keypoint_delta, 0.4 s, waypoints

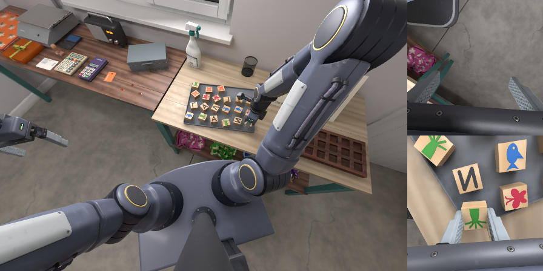R 229 657 367, 0 100 0, 50 0 87, 36. L -478 415 146, 0 100 0, -97 0 -25, 110. Base. Head -14 66. Camera 709, 0 91 41, 100 0 0

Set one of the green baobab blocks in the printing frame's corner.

R533465501514501500484501499 L500500500500500500500500500 B500500500
